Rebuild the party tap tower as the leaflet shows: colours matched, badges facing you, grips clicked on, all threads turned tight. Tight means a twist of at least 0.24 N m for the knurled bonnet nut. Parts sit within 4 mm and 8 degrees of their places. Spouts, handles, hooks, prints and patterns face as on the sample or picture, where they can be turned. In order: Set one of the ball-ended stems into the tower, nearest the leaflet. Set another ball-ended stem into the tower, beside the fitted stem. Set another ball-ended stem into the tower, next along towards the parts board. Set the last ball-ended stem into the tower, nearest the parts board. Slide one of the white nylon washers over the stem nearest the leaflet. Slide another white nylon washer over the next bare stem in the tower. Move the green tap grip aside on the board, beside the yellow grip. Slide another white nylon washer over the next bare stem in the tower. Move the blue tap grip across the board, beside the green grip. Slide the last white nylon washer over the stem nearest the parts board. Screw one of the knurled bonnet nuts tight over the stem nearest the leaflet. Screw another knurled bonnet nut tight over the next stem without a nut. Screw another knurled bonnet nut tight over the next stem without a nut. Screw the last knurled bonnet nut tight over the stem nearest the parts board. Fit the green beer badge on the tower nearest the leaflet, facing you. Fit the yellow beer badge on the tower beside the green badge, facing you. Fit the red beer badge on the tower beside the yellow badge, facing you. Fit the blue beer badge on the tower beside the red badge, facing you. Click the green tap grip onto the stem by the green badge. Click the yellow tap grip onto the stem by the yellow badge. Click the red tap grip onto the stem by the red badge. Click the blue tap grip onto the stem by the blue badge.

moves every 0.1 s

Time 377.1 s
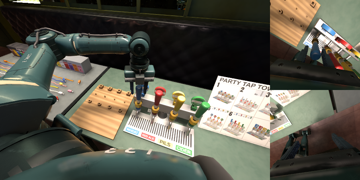C545 R613555244500600500586500449110e613511170 L502591336500600500600500505045e427540338 E532545

L500486500
L500472500
L498461500
L486459497
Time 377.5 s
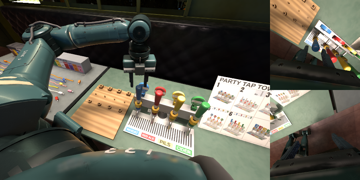C545 R613555244500600500586500449110e613511170 L501578336500600500600500505045e427536338 E532545

L471465493e475486489
L458479490e462491482
L454491490e456500478
L459498491
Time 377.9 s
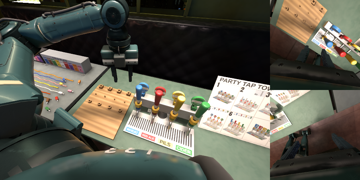C545 R613555244500600500586500449110e613511170 L484570332500600500600500505045e413533331 E532545

L468500493
L479500495
L487499497
L494500499
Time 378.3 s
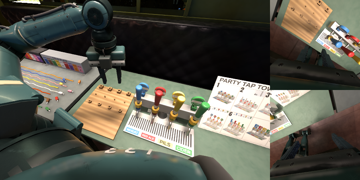C545 R613555244500600500586500449110e613511170 L476570330500600500600500505045e404535325 E532545

hold
hold
L500500500
hold
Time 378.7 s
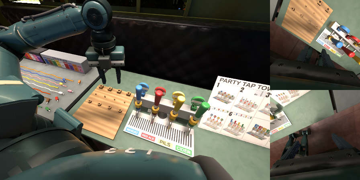C545 R613555244500600500586500449110e613511170 L476571330500600500600500505045e403535324 E532545

hold
hold
hold
hold
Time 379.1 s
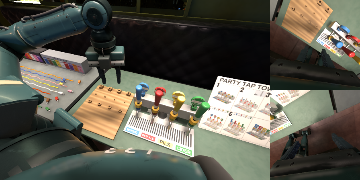C545 R613555244500600500586500449110e613511170 L476570330500600500600500505045e403535324 E532545

done
